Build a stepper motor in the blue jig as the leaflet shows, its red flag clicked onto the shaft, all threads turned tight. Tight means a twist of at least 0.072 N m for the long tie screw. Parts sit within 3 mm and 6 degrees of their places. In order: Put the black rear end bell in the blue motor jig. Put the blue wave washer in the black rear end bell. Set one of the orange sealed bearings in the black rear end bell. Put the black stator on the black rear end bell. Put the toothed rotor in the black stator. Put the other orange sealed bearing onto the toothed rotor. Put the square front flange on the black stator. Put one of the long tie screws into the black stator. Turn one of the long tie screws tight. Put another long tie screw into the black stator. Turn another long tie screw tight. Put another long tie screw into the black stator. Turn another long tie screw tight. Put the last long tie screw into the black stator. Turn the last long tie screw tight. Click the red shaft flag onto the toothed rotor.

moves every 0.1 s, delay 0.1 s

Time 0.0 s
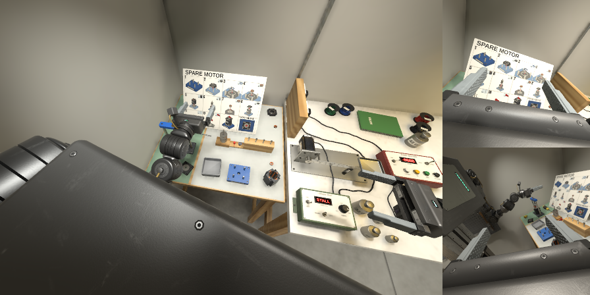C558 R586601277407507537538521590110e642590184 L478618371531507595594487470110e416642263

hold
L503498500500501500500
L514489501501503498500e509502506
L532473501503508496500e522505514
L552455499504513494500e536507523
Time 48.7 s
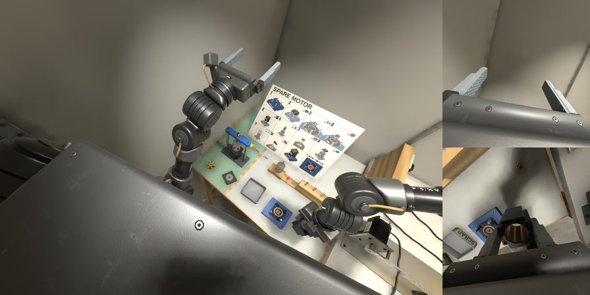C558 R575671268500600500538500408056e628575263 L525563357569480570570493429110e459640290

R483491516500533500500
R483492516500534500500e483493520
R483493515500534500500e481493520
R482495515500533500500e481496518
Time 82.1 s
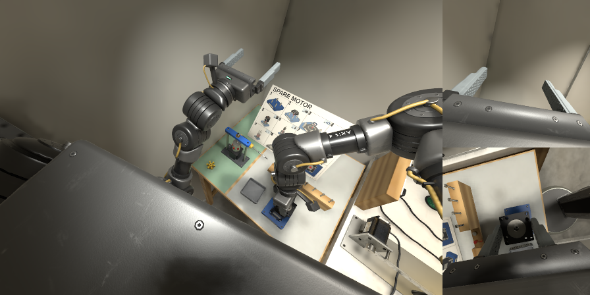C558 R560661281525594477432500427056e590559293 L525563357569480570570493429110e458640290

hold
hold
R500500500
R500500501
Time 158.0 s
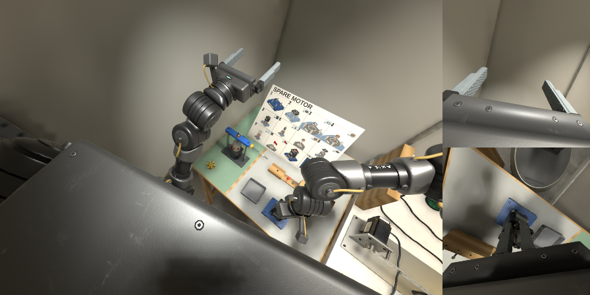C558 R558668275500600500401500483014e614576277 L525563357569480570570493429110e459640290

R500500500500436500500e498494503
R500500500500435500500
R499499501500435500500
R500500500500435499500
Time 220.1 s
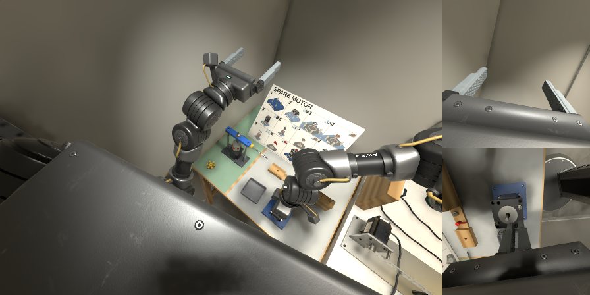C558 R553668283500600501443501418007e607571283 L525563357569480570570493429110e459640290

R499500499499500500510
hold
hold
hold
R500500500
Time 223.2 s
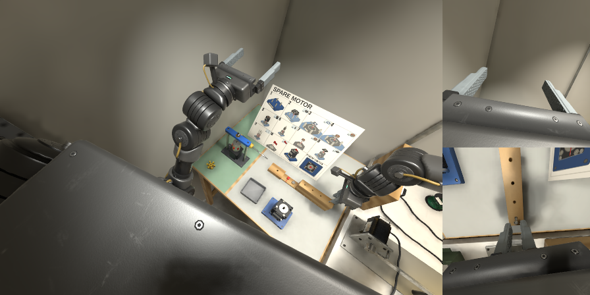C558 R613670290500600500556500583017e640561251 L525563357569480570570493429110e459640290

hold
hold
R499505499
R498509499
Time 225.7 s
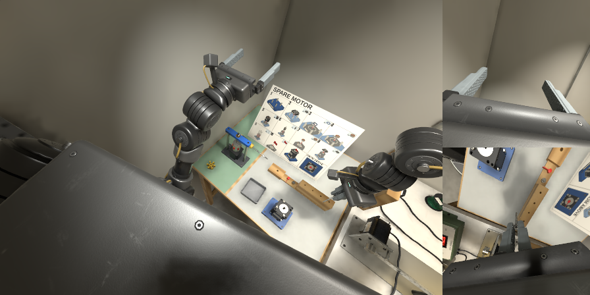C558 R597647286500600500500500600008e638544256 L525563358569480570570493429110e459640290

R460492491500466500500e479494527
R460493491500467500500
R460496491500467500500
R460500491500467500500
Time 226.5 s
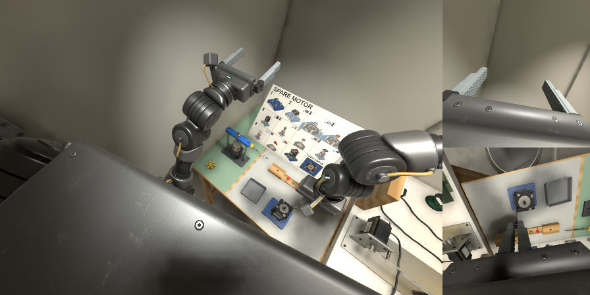C558 R567645280500600500422500563008e620545277 L525563357569480570570493429110e460640290

R500505499
hold
R500500500500500500500
hold
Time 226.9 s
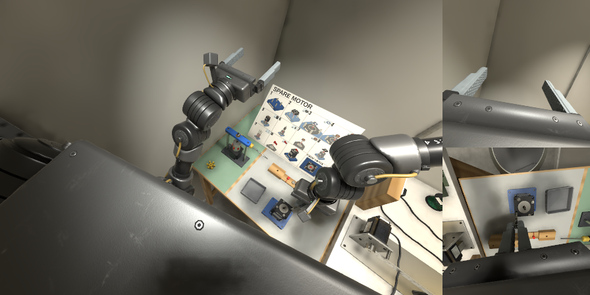C558 R566648280500600500417500556008e618548278 L525563357569480570570493429110e459640290

hold
hold
R500501500
R500502500
R500504500
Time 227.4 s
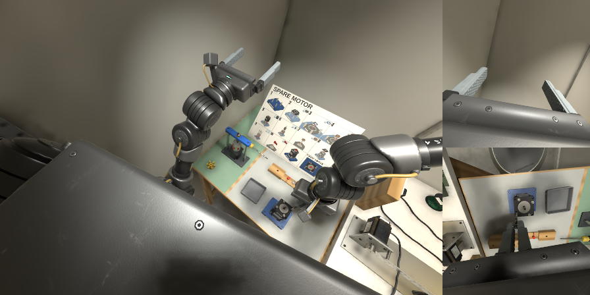C558 R566648280500600500417500556008e618548278 L525563357569480570570493429110e459640290

R500505500
R500506500
R500506500e498502502
R500506500
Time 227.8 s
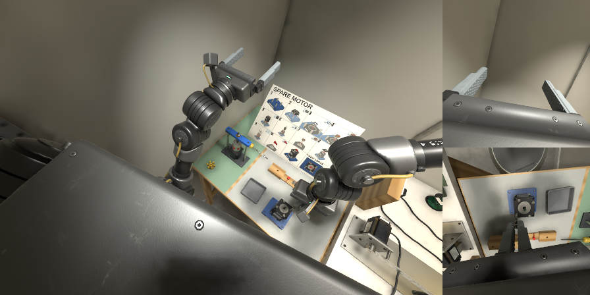C558 R566650280500600500417500556008e618550278 L525563357569480570570493429110e459640290

R500505500
R500505500
R500505500
R500506500
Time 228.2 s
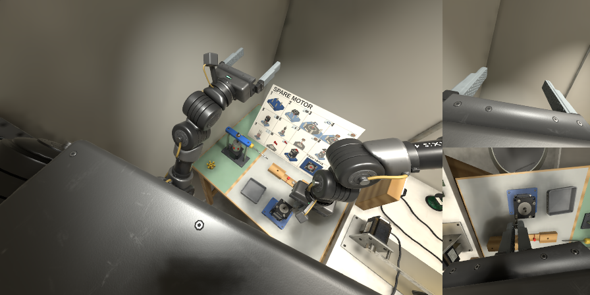C558 R566652280500600500417500556008e618551278 L525563357569480570570493429110e459640290

R500506500
R500506500
R499505500
R499506500
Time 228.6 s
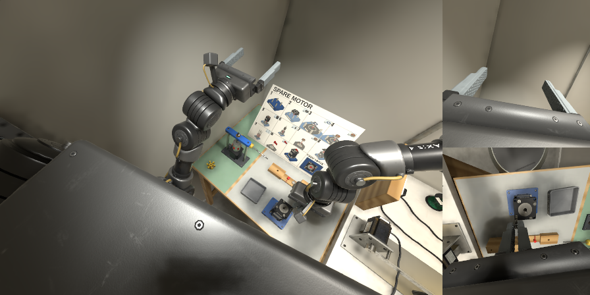C558 R566655280500600500417500556008e618554278 L525563357569480570570493429110e459640290

R500506500
R500506500
R500505500
R500505500
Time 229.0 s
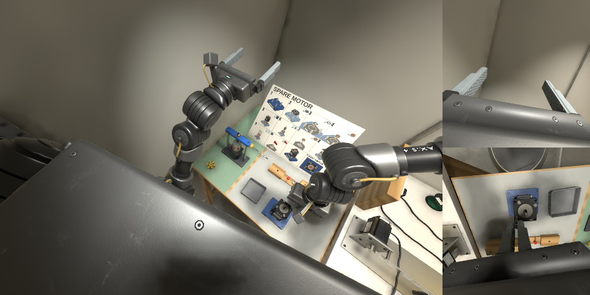C558 R566657280500600500417500556008e618556278 L525563357569480570570493429110e459640290

R500506500
R500506500
R500506500
R500505500
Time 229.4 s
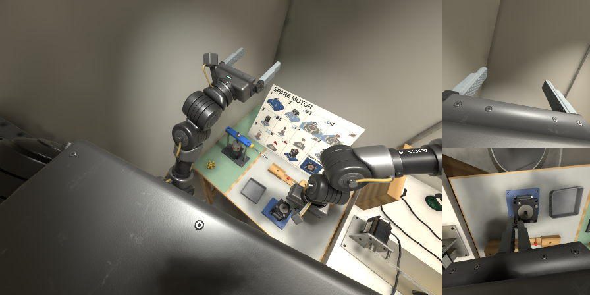C558 R566660280500600500417500556008e618558278 L525563357569480570570493429110e459640290

R500506500
R500505500
R500506500
R500506500
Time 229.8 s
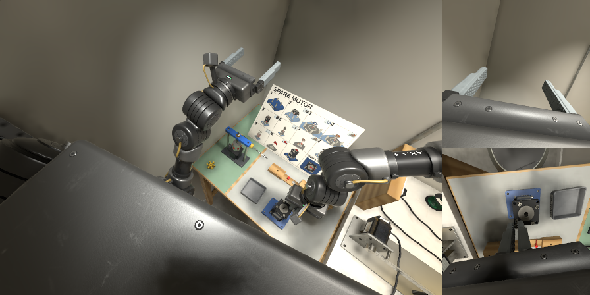C558 R566662280500600500417500556008e618560278 L525563357569480570570493429110e459640290

R500506500
R500505500
R500505500
R500506500
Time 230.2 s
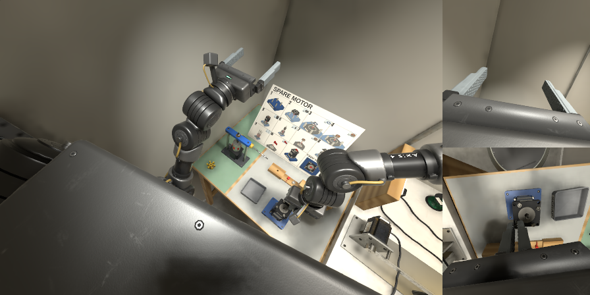C558 R566664280500600500417500556008e617562278 L525563357569480570570493429110e459640290

R500506500
R500506500
R500505500
R499506500
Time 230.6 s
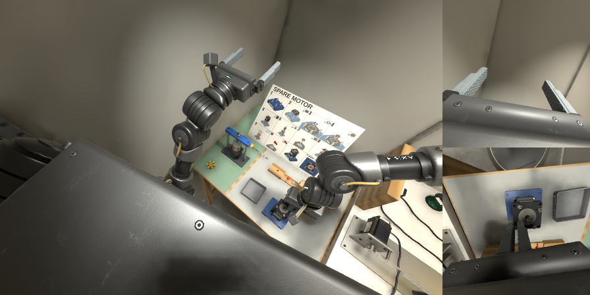C558 R566666280500600500417500556008e617564277 L525563357569480570570493429110e459640290

R499504500
hold
R500500500
hold
hold
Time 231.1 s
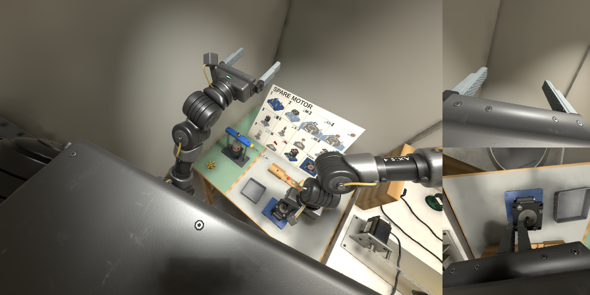C558 R566668280500600500417500556008e617565277 L525563357569480570570493429110e459640290

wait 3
R500500500500525500500
R500500500500549500500
R500500500500563501500
R500500499500564501500
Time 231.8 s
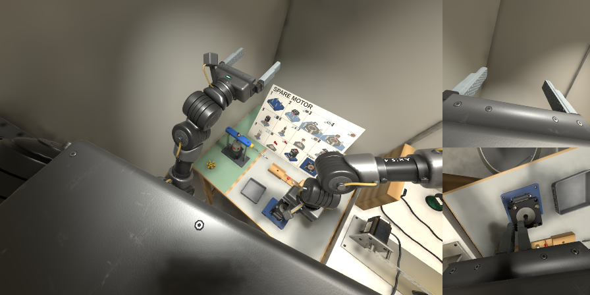C558 R566668280500600500447500585008e618567276 L525563357569480570570493429110e459640290

R500500499500564500500e503505497
R500500499499563500500
R500500499499565500500
R500500499500564500500
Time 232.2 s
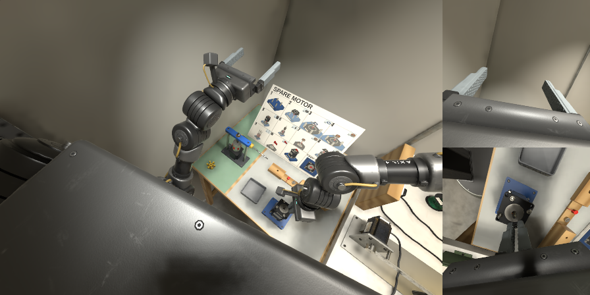C558 R566668280500600500522500598008e619569275 L525563357569480570570493429110e459640290

R500500499500564500500e501504498
R500500499500564500500
R500500498499565500500
R500500498499565501500
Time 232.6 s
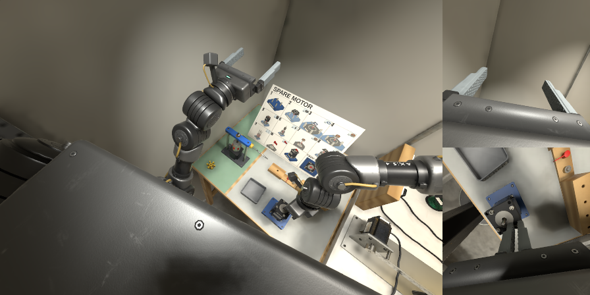C558 R566668280500600501589500545008e620571274 L525563357569480570570493429110e459640290

R499500498499565501500e502504497
R499500498500565500500
R499499498499564500500
R499499498499564500500
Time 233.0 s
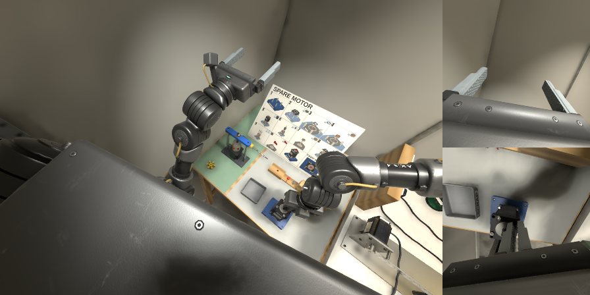C558 R566668280500600501586500449008e621574272 L525563357569480570570493429110e459640290

R499500499499564501500e501504497
R499500499500564501500e498494503
R498499499500564500500
R498499499499564500500
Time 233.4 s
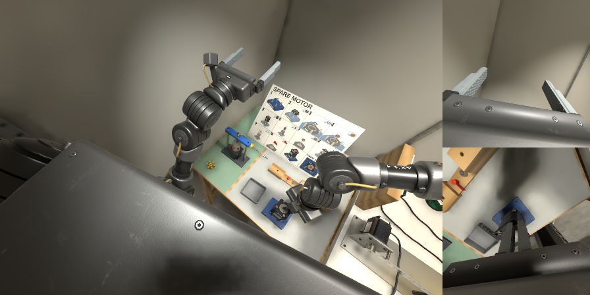C558 R566668280500600501525501403008e621574272 L525563357569480570570493429110e459640290

R498499499499564501500e502504497
R498499499500565501500
R498499499500565501500e499496502
R499499500500564501500e499493503
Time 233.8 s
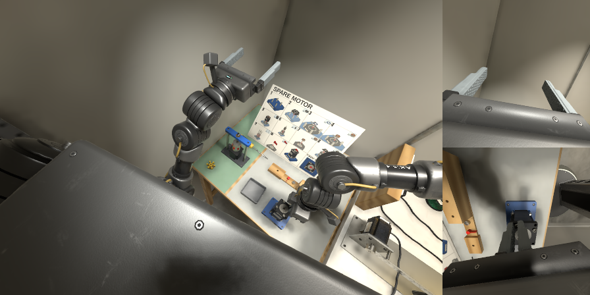C558 R566668280500600500441500419008e621575271 L525563357569480570570493429110e459640290

R499499500499564501500
R499499500499560500510
R499499500500540500507
hold
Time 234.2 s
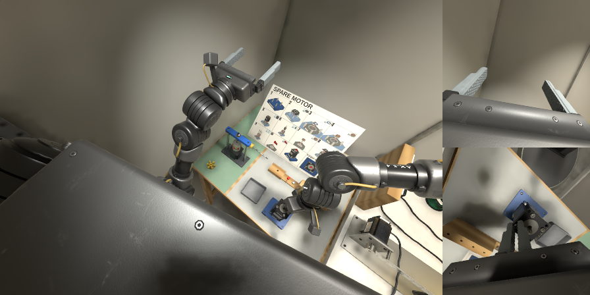C558 R566668280500600500400500493008e621574272 L525563357569480570570493429110e459640290

hold
R500500500500500500500
hold
hold
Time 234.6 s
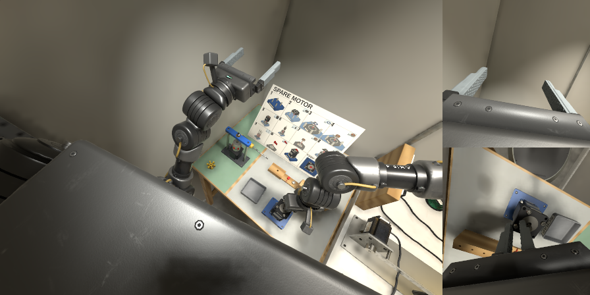C558 R566667280500600500400500508015e621575272 L525563357569479570570493429110e459640290

R500500499500475500500e500495502
R501500499500450500500
R500499499500436500500
R500500499500436500500e499494503
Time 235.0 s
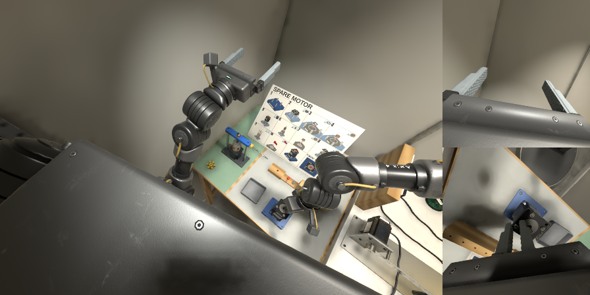C558 R566668280500600500406500466015e621573272 L525563357569480570570493429110e459640290

R500500500500435500500
R500500501500435500500
R500500500500435500500e498493504
R500500500501436500500
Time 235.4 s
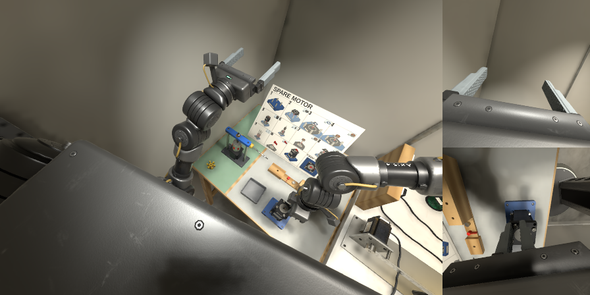C558 R566668280500600500468500405015e620571274 L525563357569480570570493429110e459640290

R500499500501435500500
R500499500500435500500e498493504
R500500500500435500500
R500500500500435500500
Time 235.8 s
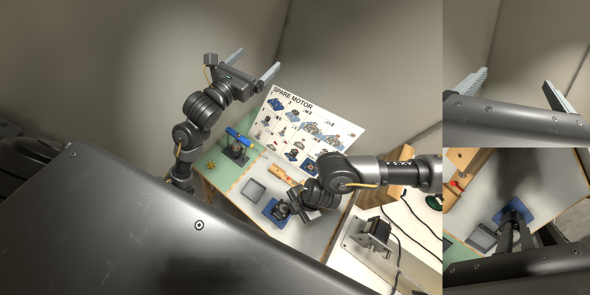C558 R566668280500600500544500410015e619569275 L525563357569480570570493429110e459640290

R499500500500435500500e497492505
R499500500501435500500
R500500500501436500500
R500500499500436500500
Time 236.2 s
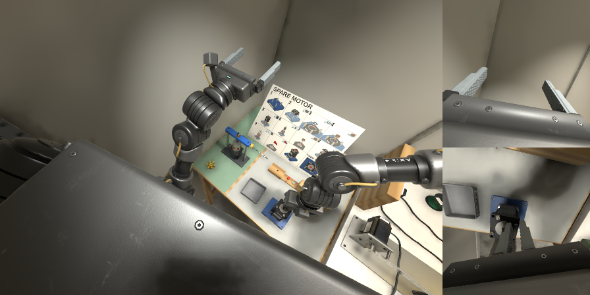C558 R566668280500600500599500489015e618566277 L525563357569480570570493429110e459640290

R501500499500435500500e495493504
R500500500500434500500
R500499501500435500500e501501499
R500499500500435500500
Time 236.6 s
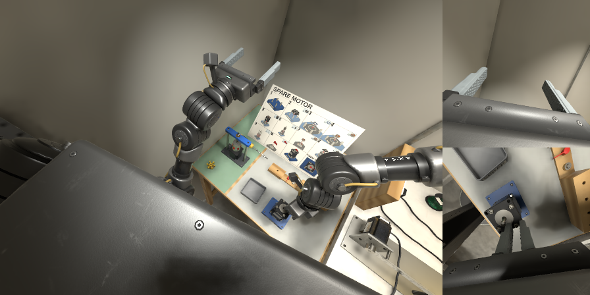C558 R566668280500600500578500562015e617564278 L525563357569480570570493429110e459640290

R500500499500435500500
R500500500501435500500
R500500500501435500500
R500500500500435500500e503504497
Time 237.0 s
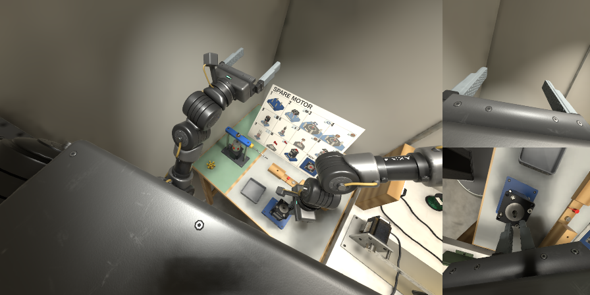C558 R566668280500600501489499599015e617564278 L525563357569480570570493429110e459640290

R499500500500436500500
R500500499500439500500
R500500500500459500500
R500500500500483500485
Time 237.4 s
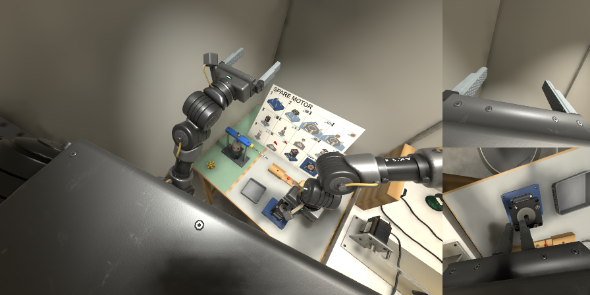C558 R566668280499600500423499564015e617565277 L525563357569480570570493429110e459640290

hold
hold
hold
hold
hold
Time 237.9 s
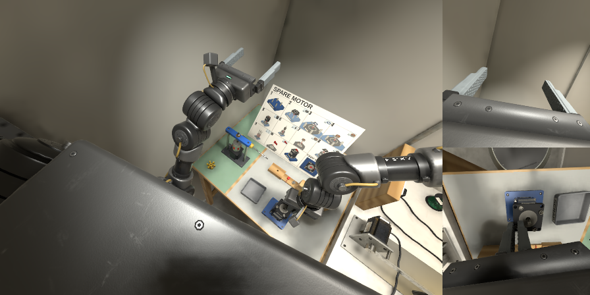C558 R566668280499600500415499552007e617564277 L525563357569480570570493429110e459640290

R501500500500525500500
R501500500500550500500
R501500500500563500500
R501500499499565500500e502503498
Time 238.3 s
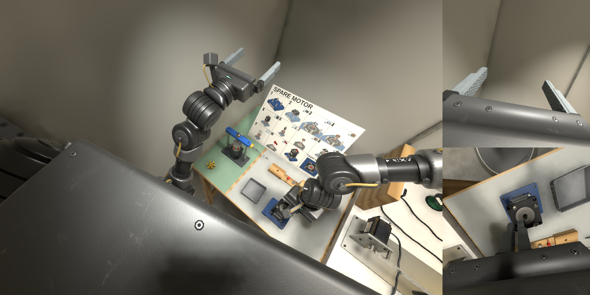C558 R566668280499600500444499583007e618565277 L525563357569480570570493429110e460640290

R501500499499565500500
R501500499499565500500
R501500499500565500500
R501499498500565500500
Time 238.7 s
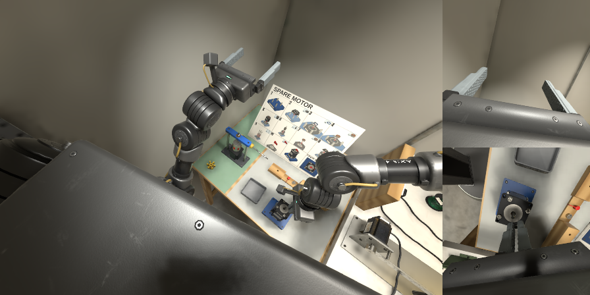C558 R566668280499600500540500592007e619568275 L525563357569480570570493429110e460640289

R501499498499565500500
R501499498499565500500e501504498
R501499498499564500500
R500499498499565500500
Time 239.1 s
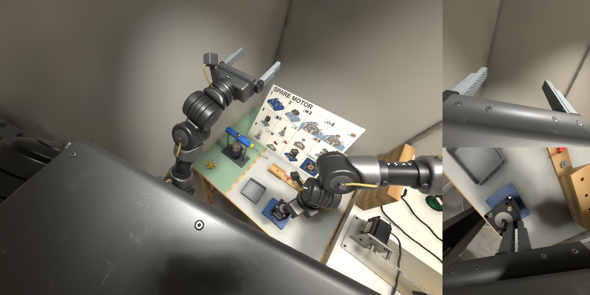C558 R566668280499600501593500537007e620570273 L525563357569480570570493429110e459640289

R500499497499565500500
R500499497499565500500e500504498
R500499497499564500500
R499499498499565500500
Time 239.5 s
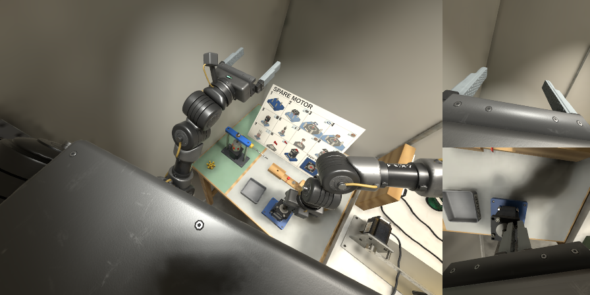C558 R566668280500600501587501451007e620573272 L525563357569480570570493429110e459640290

R499499498499565500500
R499499498500566501500e501504497
R499499498500565501500e500495502
R499499498500565501500e499491504
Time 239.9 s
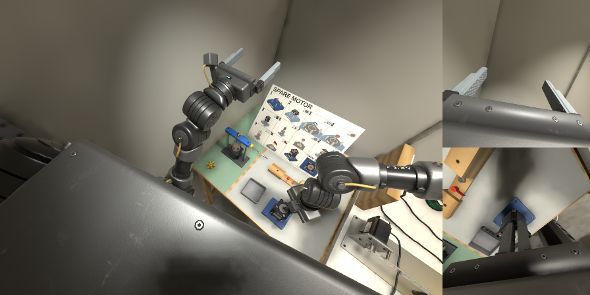C558 R566668280500600501505501400007e621574271 L525563357569480570570493429110e459640290

R499499498499565500500
R499499499499565501500
R499499499499565501500
R499499499500565501500e501505497
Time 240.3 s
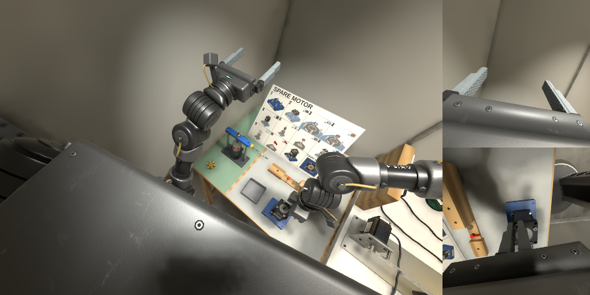C558 R566668280500600500433500426007e621574272 L525563357569480570570493429110e459640289

R499499499500565500500
R499499500500561500510e499493504
R499499500499540500507
R500499500500517500500
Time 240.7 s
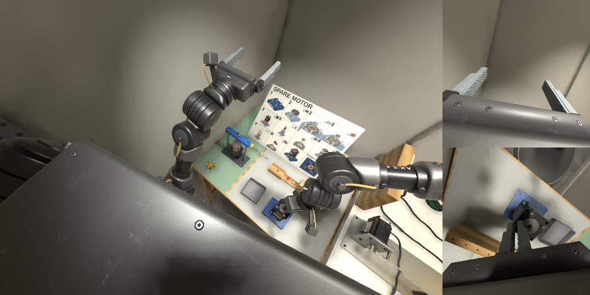C558 R566668280500600500400500501007e621575271 L525563357569480570570493429110e459640290

hold
hold
hold
hold
